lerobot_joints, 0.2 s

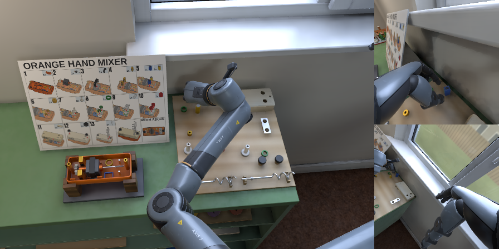R joints 24 90 27 107 -89 104 -157, 421 -331 405, 0 0 -100, 100 -1 0, 96, tips 17 -13 122, 29 106 123, 6 107 125, -18 107 121. L joints 59 28 -58 84 23 -85 124, 714 30 99, 34 -35 -87, -63 -78 7, 13, tips 17 -26 124, 25 -67 125, 6 -44 75, -13 -41 67. Torso joints 603. Camera 104 381 1011, 48 -24 -84, -41 -91 4
{"right_j1.pos": 23.8, "right_j2.pos": 90.4, "right_j3.pos": 27.3, "right_j4.pos": 106.8, "right_j5.pos": -88.7, "right_j6.pos": 103.5, "right_j7.pos": -156.6, "right_grip.pos": 100, "right_thumb_x.pos": 16.9, "right_thumb_y.pos": -12.7, "right_thumb_z.pos": 121.9, "right_index_x.pos": 29.1, "right_index_y.pos": 106.0, "right_index_z.pos": 123.5, "right_middle_x.pos": 5.6, "right_middle_y.pos": 107.0, "right_middle_z.pos": 124.6, "right_ring_x.pos": -18.0, "right_ring_y.pos": 106.8, "right_ring_z.pos": 121.1, "left_j1.pos": 59.4, "left_j2.pos": 27.7, "left_j3.pos": -58.2, "left_j4.pos": 84.5, "left_j5.pos": 22.9, "left_j6.pos": -84.5, "left_j7.pos": 123.5, "left_grip.pos": 14, "left_thumb_x.pos": 16.6, "left_thumb_y.pos": -25.7, "left_thumb_z.pos": 123.7, "left_index_x.pos": 25.3, "left_index_y.pos": -66.9, "left_index_z.pos": 125.2, "left_middle_x.pos": 5.6, "left_middle_y.pos": -43.9, "left_middle_z.pos": 74.6, "left_ring_x.pos": -13.1, "left_ring_y.pos": -40.6, "left_ring_z.pos": 66.8, "t1.pos": 602.7}

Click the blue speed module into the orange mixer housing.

{"right_j1.pos": 24.0, "right_j2.pos": 90.5, "right_j3.pos": 27.2, "right_j4.pos": 106.8, "right_j5.pos": -88.6, "right_j6.pos": 103.5, "right_j7.pos": -156.6, "right_grip.pos": 100, "right_thumb_x.pos": 16.8, "right_thumb_y.pos": -12.7, "right_thumb_z.pos": 121.9, "right_index_x.pos": 29.1, "right_index_y.pos": 105.9, "right_index_z.pos": 123.5, "right_middle_x.pos": 5.6, "right_middle_y.pos": 107.0, "right_middle_z.pos": 124.6, "right_ring_x.pos": -18.0, "right_ring_y.pos": 106.8, "right_ring_z.pos": 121.1, "left_j1.pos": 61.6, "left_j2.pos": 24.3, "left_j3.pos": -58.5, "left_j4.pos": 76.3, "left_j5.pos": 23.0, "left_j6.pos": -80.7, "left_j7.pos": 124.5, "left_grip.pos": 13, "left_thumb_x.pos": 16.3, "left_thumb_y.pos": -25.2, "left_thumb_z.pos": 123.7, "left_index_x.pos": 24.9, "left_index_y.pos": -66.2, "left_index_z.pos": 125.2, "left_middle_x.pos": 5.6, "left_middle_y.pos": -43.3, "left_middle_z.pos": 74.5, "left_ring_x.pos": -13.2, "left_ring_y.pos": -40.6, "left_ring_z.pos": 66.9, "t1.pos": 602.4}
